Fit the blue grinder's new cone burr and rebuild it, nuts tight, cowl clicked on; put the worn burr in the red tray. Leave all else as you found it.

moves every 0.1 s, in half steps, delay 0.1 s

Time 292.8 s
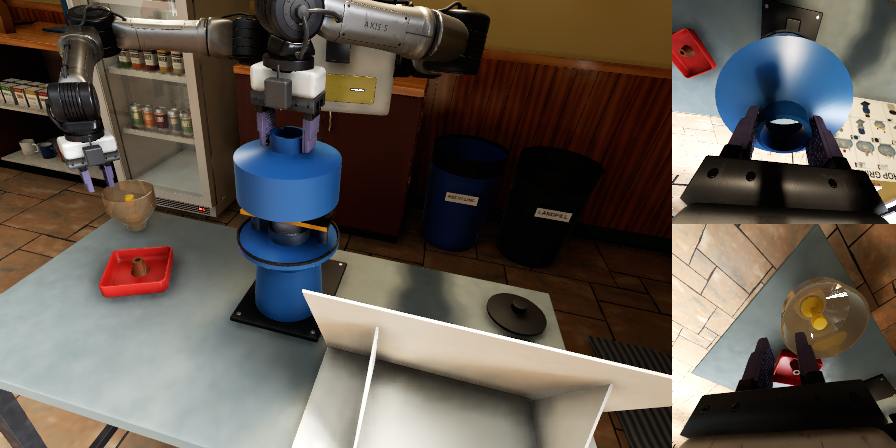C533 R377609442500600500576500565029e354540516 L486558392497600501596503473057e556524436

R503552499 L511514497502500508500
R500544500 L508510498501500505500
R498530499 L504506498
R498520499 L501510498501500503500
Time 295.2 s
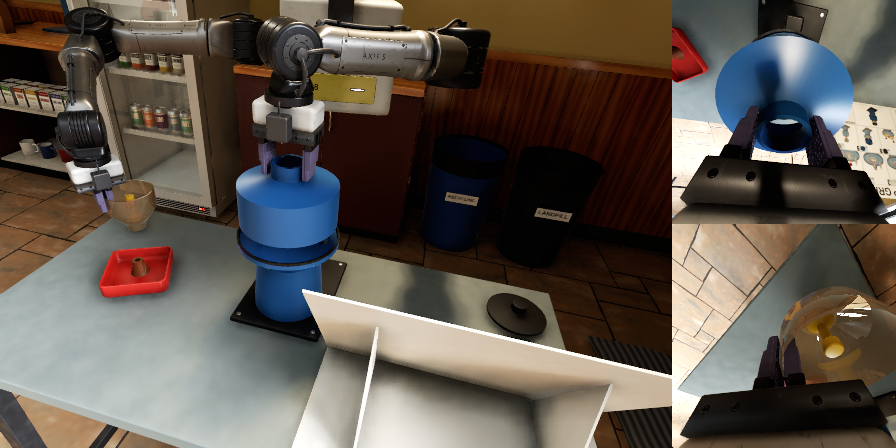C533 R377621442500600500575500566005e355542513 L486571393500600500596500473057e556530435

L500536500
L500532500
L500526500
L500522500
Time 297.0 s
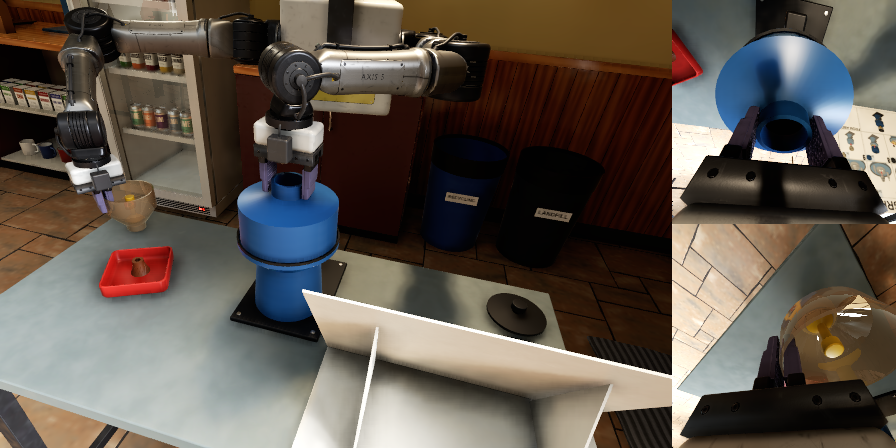C533 R377621441500600500575500566005e355542513 L486577393499600500596501473057e556534434

L500520500
L500510500
L500502500
L500498500
L500498500500500500519
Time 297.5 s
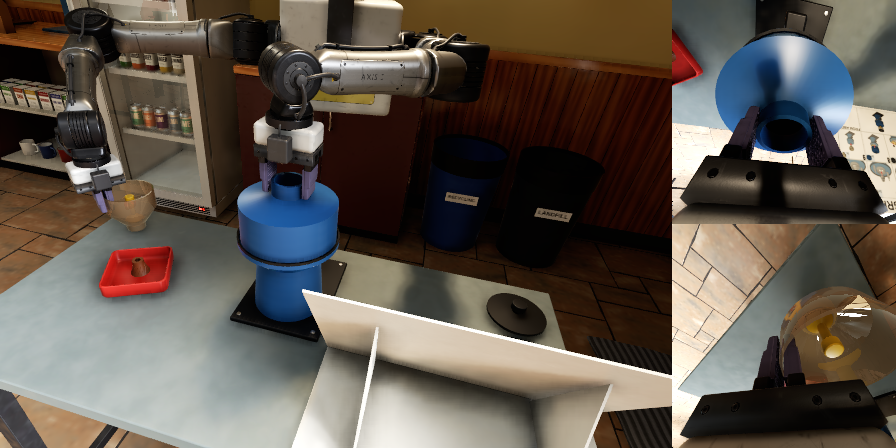C533 R377621442500600500575500566005e355542513 L486577393499600500596501473057e556534434

hold
hold
hold
L499498502
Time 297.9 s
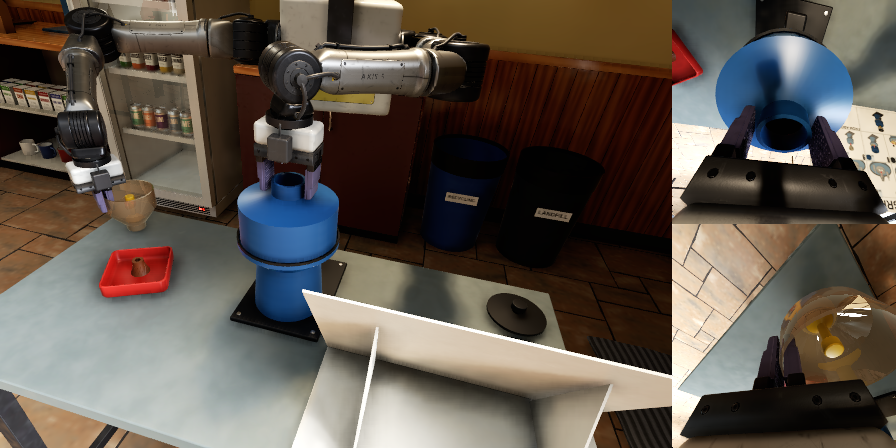C533 R377621442500600500575500566005e355542513 L486576393499600500596501473075e556533434

hold
L500500500
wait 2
R504476498 L500480500
R510450494 L500456500e496472502
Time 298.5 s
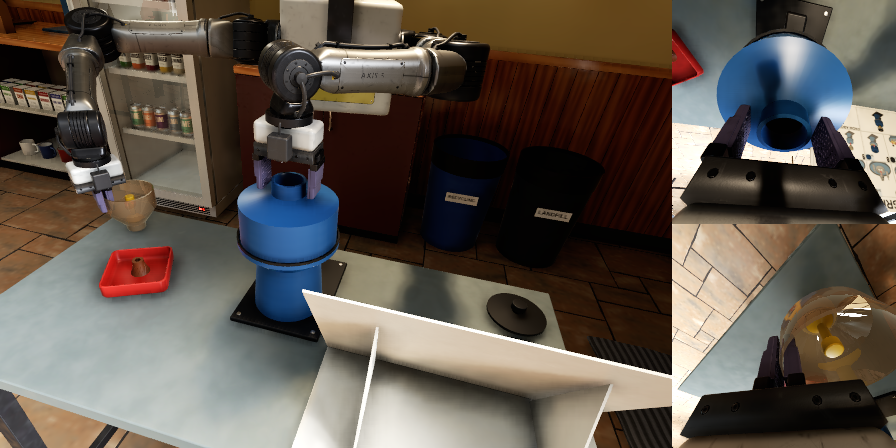C533 R377620442500600500575500566005e355542513 L486576393499600500596501473076e556533434

R529426482 L505442499e498460503
R551412469 L517444498501502498500
R570410460 L550464497501504498500
R580416454 L582486495500506500500
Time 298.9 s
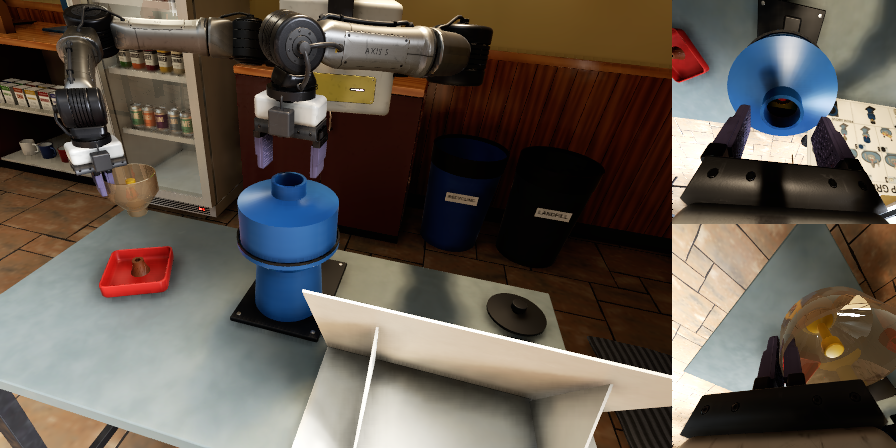C533 R385604437500600500575500566005e356537509 L488564393500600500596500472076e560526435

R584422452 L604514496500506500500
R587424451 L611530496500508500470e607516507
R587428451 L611542496500512500500e604520513
R585430450 L610544498500512500500e599526517
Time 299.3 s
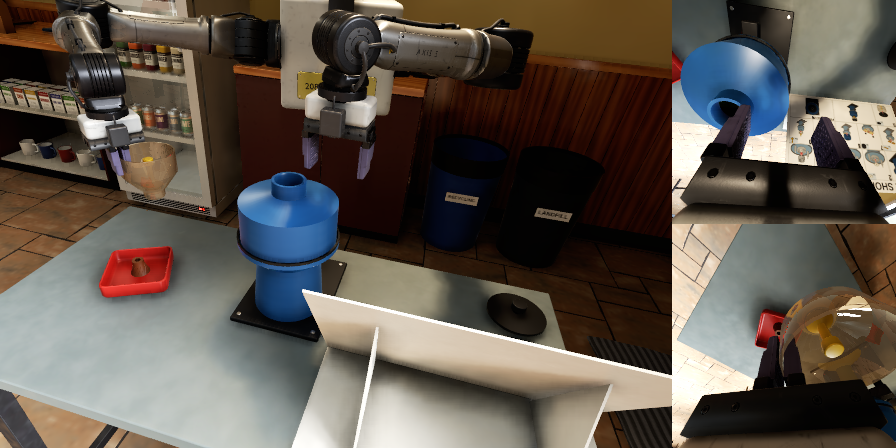C533 R403587426500600500575500566005e362529494 L511568392500600500594500466076e582529436

R586432449 L609550497500514500500e593528523
R591434449 L609552497500516500500
R593436448e562458427 L607554496501518498500
R593436445e568454428 L607554496501518498500
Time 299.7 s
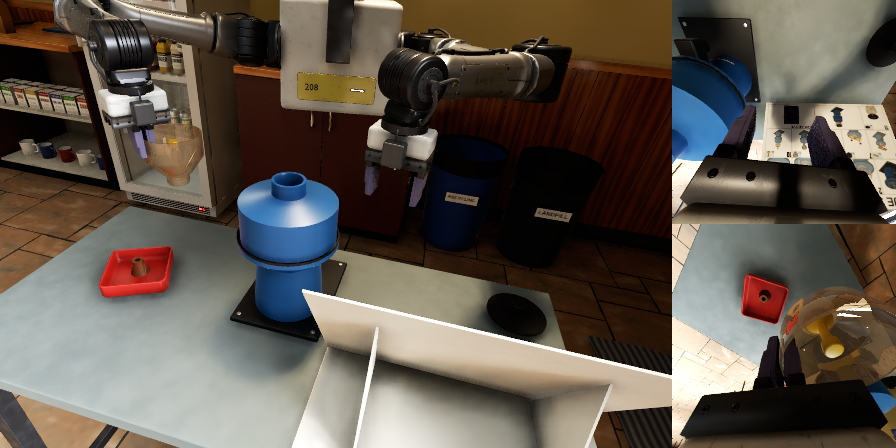C533 R422572415500600500575500566005e374520477 L534578391500600500590500456055e601535442

R591440444e572460433 L604558496500518500500
R594442446e580464436 L604560496500518500500
R596446447e585466439 L602560497500518500500
R597448446e590470442 L602562497500518500500
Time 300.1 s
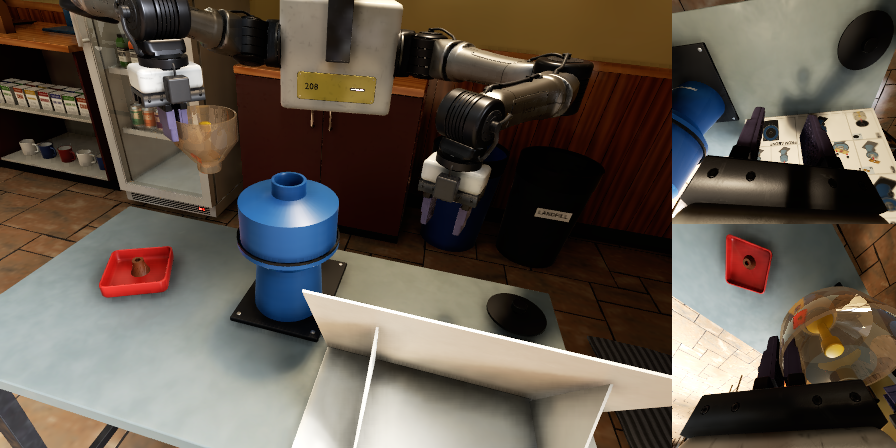C533 R443559404500600500575500566005e391512463 L557591390500600500583500444046e616542449

R597452441e598476444 L600564496500516500500
R599458442e605482448 L600566496500514500500
R594470446e604490454 L597568497500510500500
R586484453e597498462 L594568498500508500500
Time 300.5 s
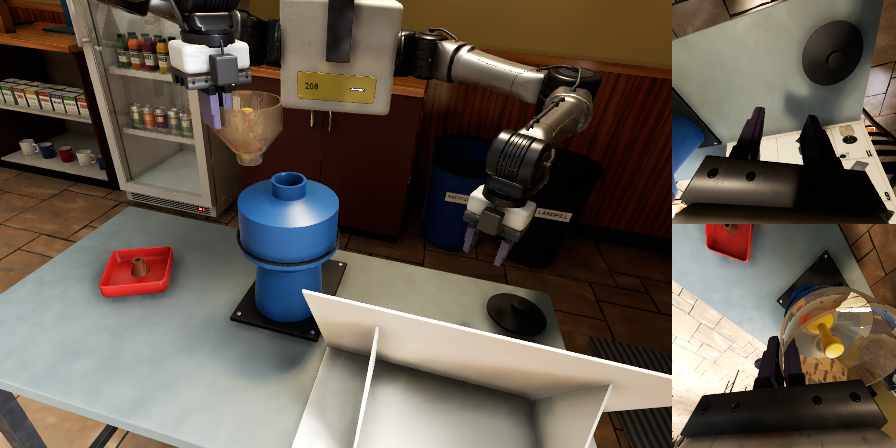C533 R464549391500600500575500566005e413508452 L579605389499600500576501435046e625548457

R561504464 L584568499500508500500
R537518477 L571562498498506499500
R516520489 L548550498498504499500
R505512496 L526536499
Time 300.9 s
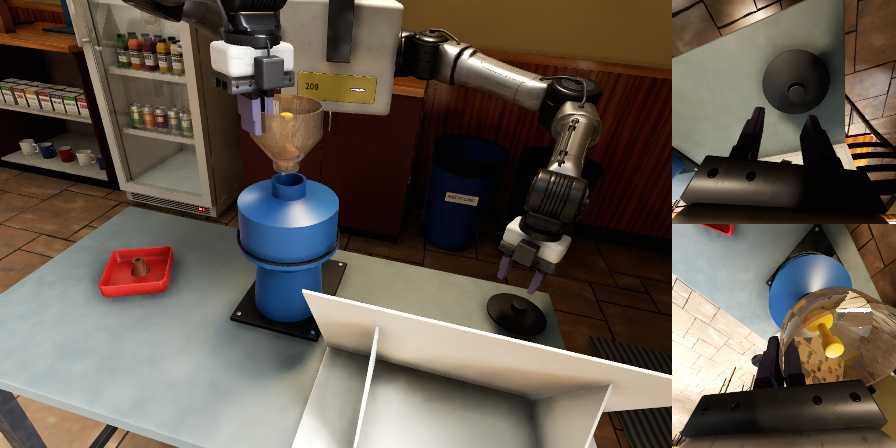C533 R476551385500600500575500566005e424510447 L596619389500600500572500431046e629553461

L513522498500502500500
R498502499 L505512499
L500506500
hold
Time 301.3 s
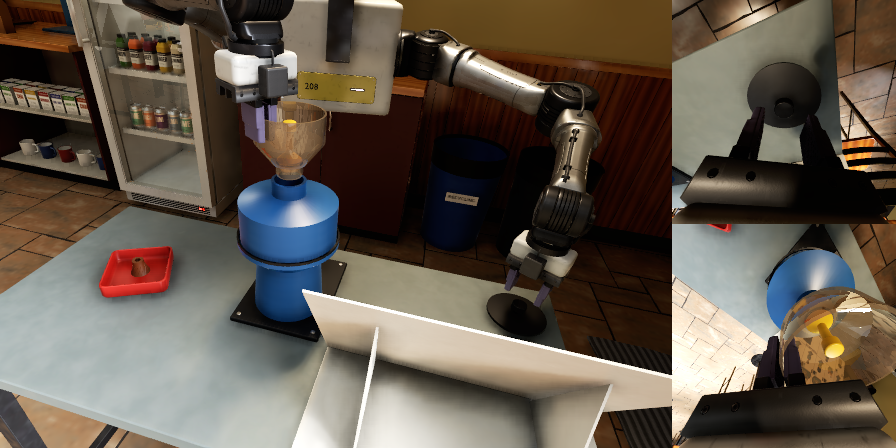C533 R476552384500600500575500566005e424510447 L599624389500600500571500430046e629555461

hold
hold
R500498500
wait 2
R500508500 L501520498
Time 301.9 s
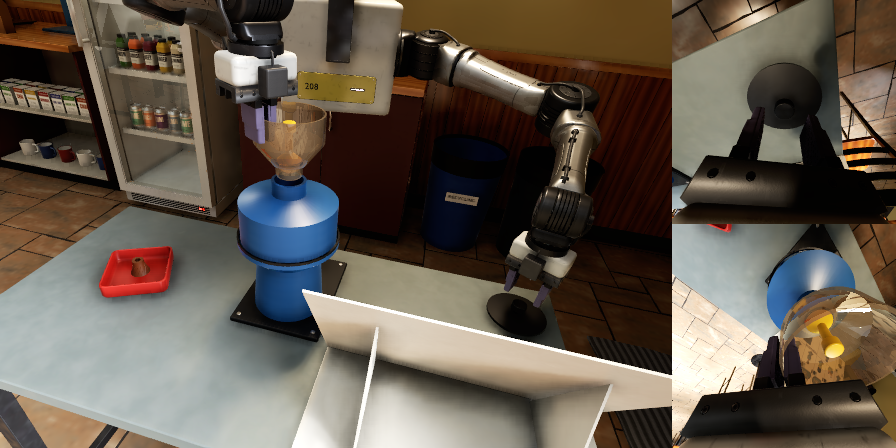C533 R476552384500600500575500566005e424510447 L598624389500600500571500430046e629555461

R500518500 L501540498
R499524502 L500546500
R499522502 L499540502
R500520500 L500528500
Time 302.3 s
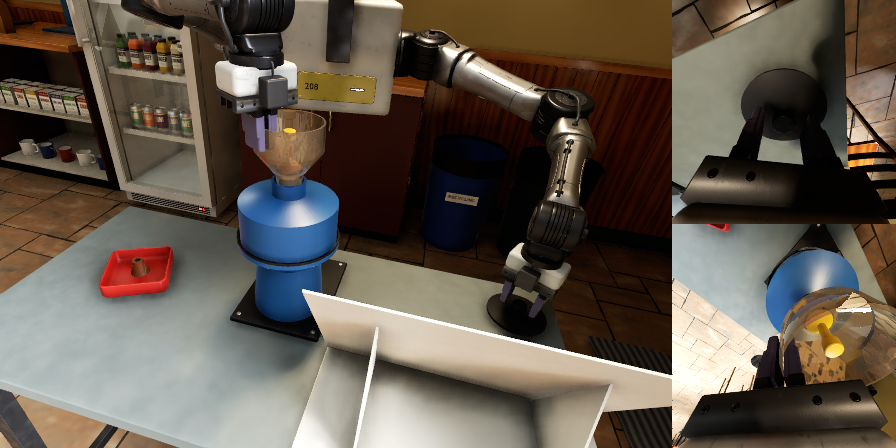C533 R476556384500600500575500566005e423513446 L598632389500600500571501430046e627559460

R501518498 L501516498500500500473
R501514498
R500508500
hold
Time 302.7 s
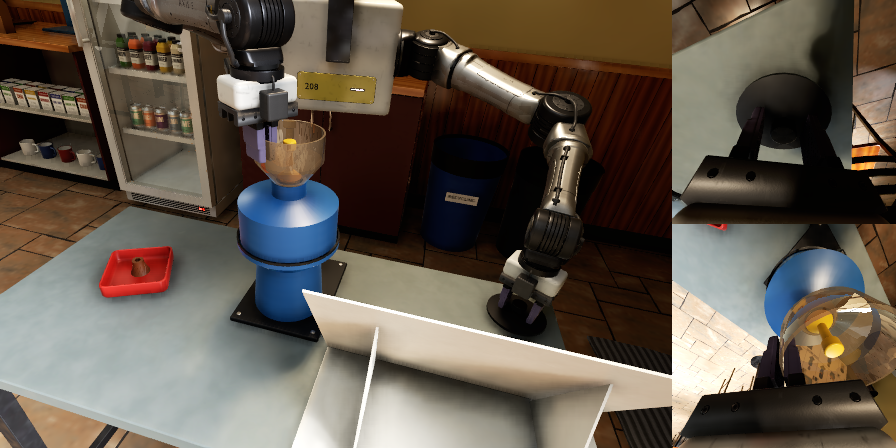C533 R476559384500600500575500566005e423514446 L598634388500600500571501430046e626560460

hold
hold
hold
hold
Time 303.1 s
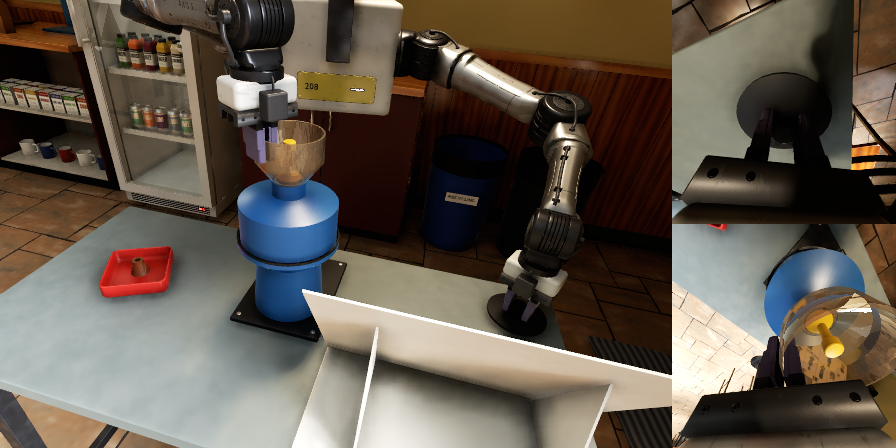C533 R476559384500600500575500566005e422514446 L598634388500600500571501430027e626560460

hold
R500502500500500500525
hold
hold
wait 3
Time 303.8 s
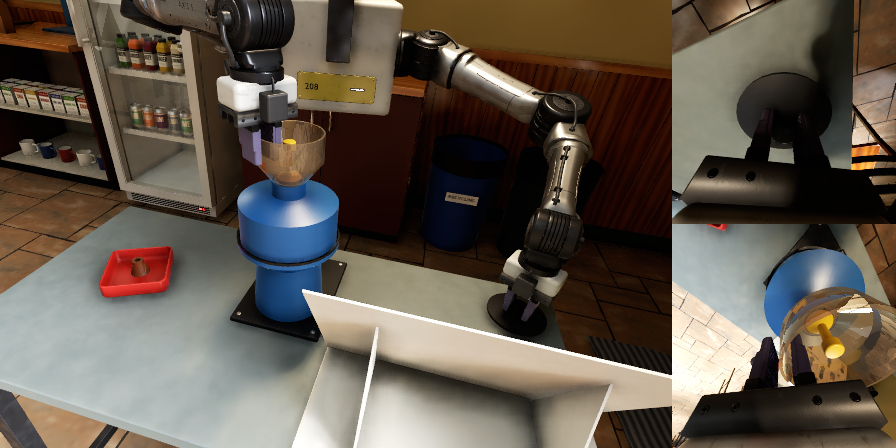C533 R476560384500600500575500566027e422514446 L598634388500600500571501430027e626560460

hold
hold
R500488500 L500488500
R500468500e506480506 L497466501500498500500e506476501
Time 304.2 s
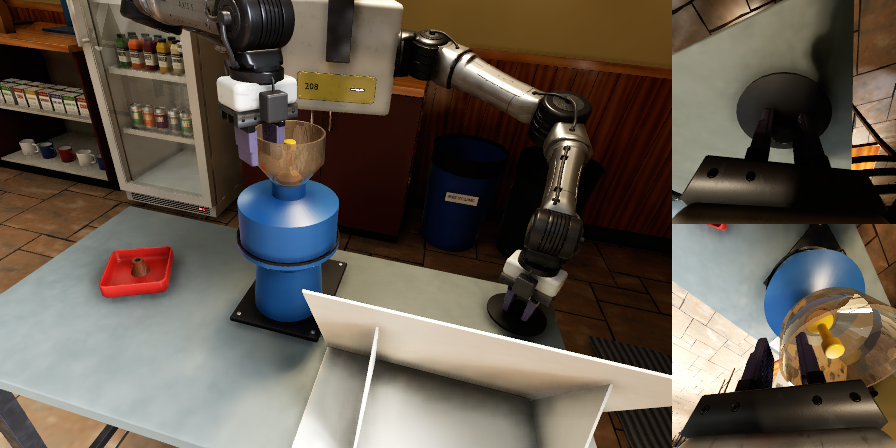C533 R476559384500600500575500566030e423514446 L598634389500600500571501430027e627560460

R500448500e509470508 L488436500500496500500
R498434499e511468509 L472408500500494500500
R485426503500496500500e500470512 L455394501500492500500
R457426510500490500500e477470519 L443394501500490500500
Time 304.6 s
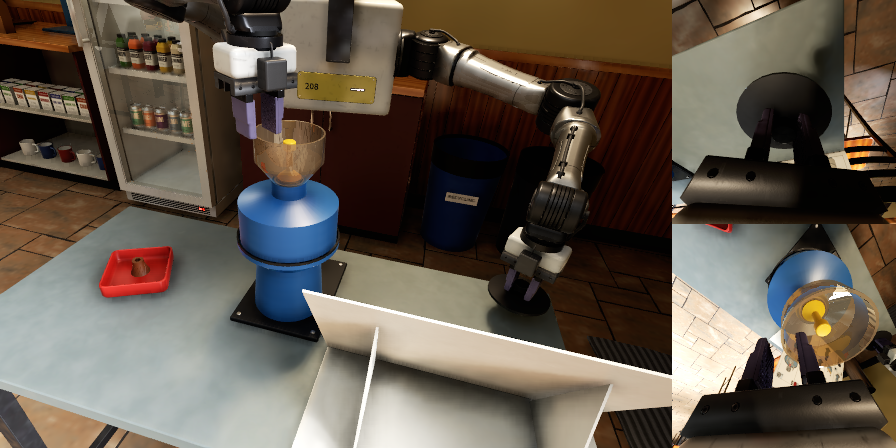C533 R475546384500600500575500567030e424507448 L593616389500600500574500433027e628551460

R428434516500482500520e451472527 L432398502500490500500
R407446520500474500500e434480533 L425402502502488501500
R396456522500468500500e426488535 L422404503502486501500
R391464524500466500500e425494537 L422408503500484500500
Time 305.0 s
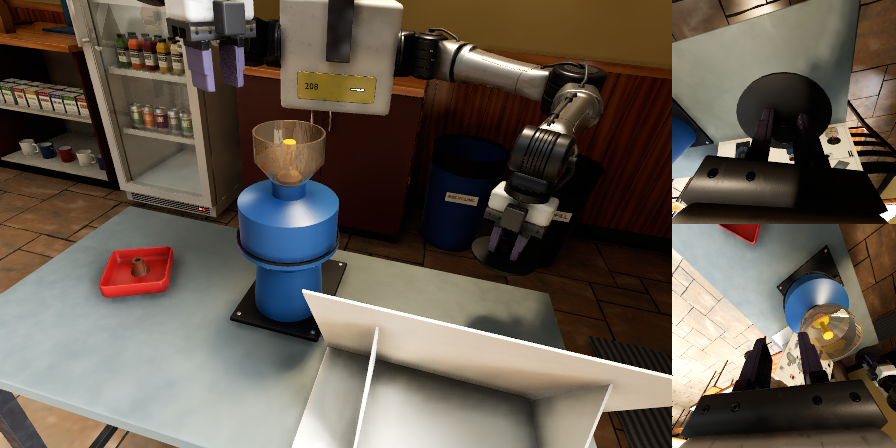C533 R456533389500600500561500579043e411503455 L578594389500600500580500440027e625542456

R396470522502470501500e432498537 L420410502500482500500
R407476520502478501500e443500534 L417412502502480501500
R428482516500486500500e456500527 L416412501502478501500
R449490512500492500500e470502519 L415414503500478500500
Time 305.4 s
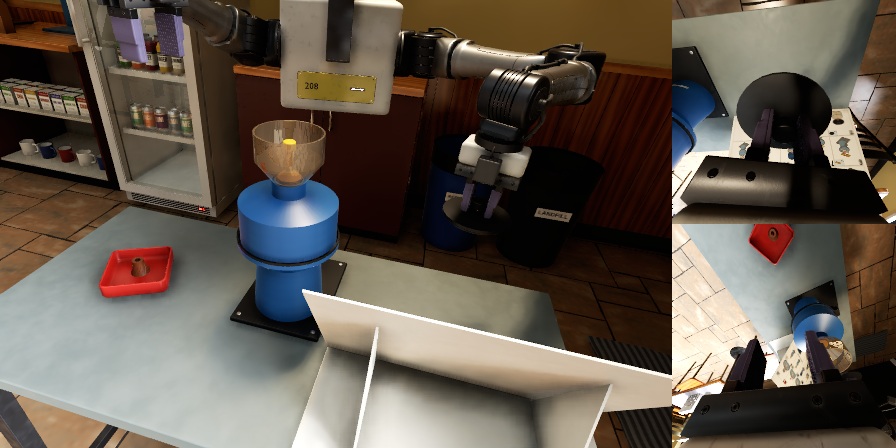C533 R436528393500600500547500588050e398503462 L560575390499600500588501453027e615533450

R470494508500496500500e484500511 L412418504500478500500
R484496504 L408420502500478500500
R493498500 L408422502500478500500
L406424502500478500500
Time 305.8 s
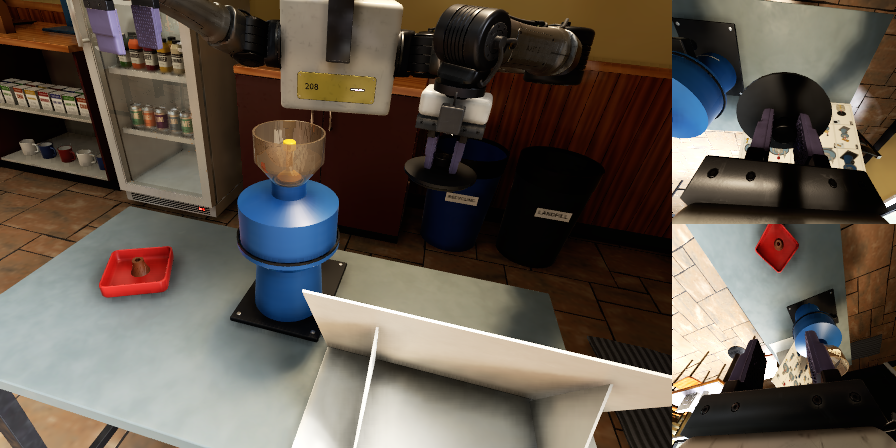C533 R432527394500600500545500589050e396503464 L540557391500600500595500468027e601524443

R500500500 L403426503500480500500
L401430502500480500500e411452485
L398434503500482500500
L396440504500484500500
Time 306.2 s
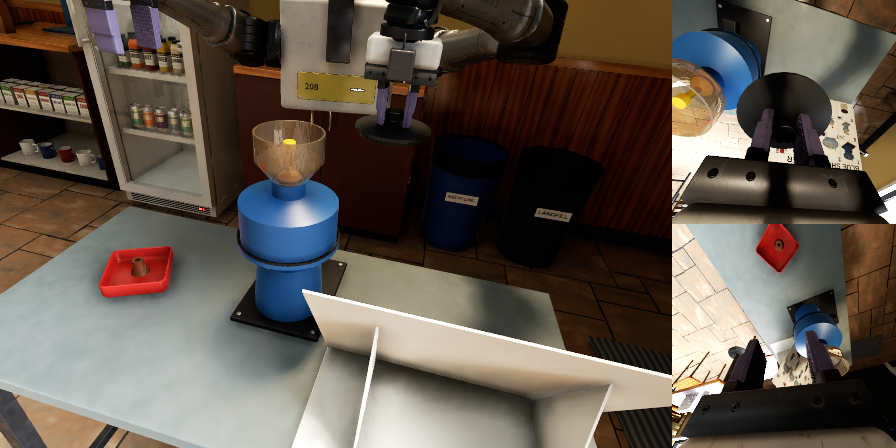C533 R432527394500600500545500589050e396503464 L519542391500600500599500483027e582514440

L391450503500486500500
L387462503499488502500
L393488504499490502500
L407520503498492499500e415500506
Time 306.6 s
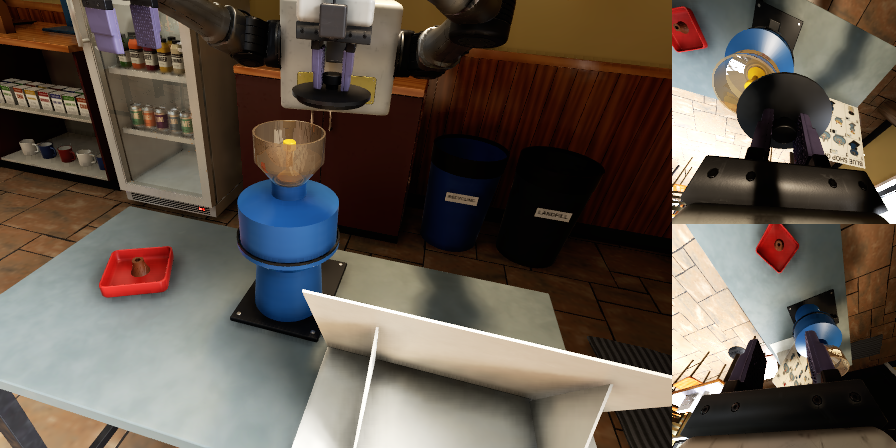C533 R432527394500600500545500589050e396503464 L495534392500600501600500492027e558510439

L436544502498494499500
L467550501
L488544500499498502500
L498530499
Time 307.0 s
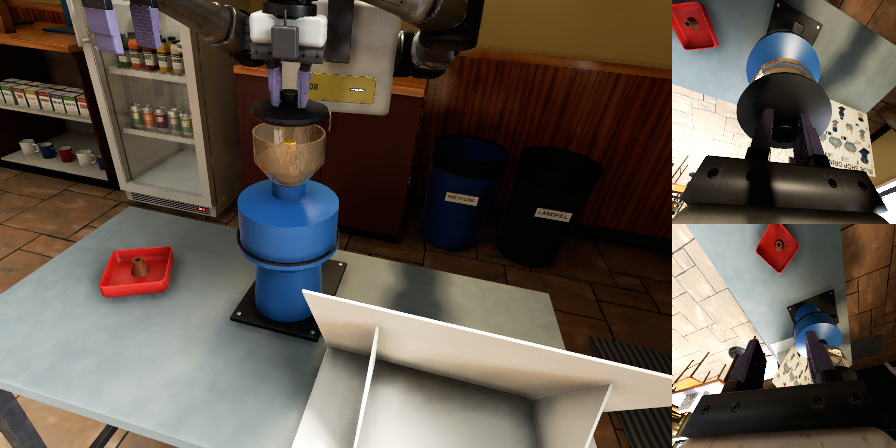C533 R432527394500600500545500589050e396503464 L486544393500600500600500495027e551514439

L500514500
L500504500
hold
hold
L500500500
